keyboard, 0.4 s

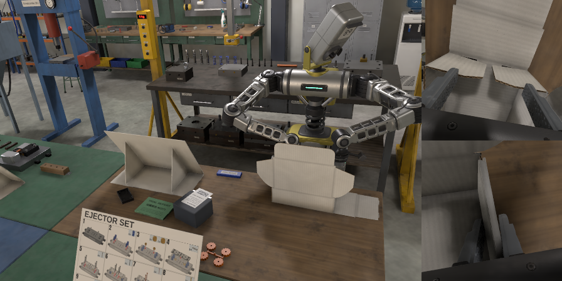R 217 900 1271, -38 83 -39, -90 -24 37, 22. L 445 850 1182, -1 100 -1, -38 -1 -93, 91. Base. Camera 939, -3 46 89, 100 8 0

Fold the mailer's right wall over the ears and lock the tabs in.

R> a1 f10 x4 L> z2
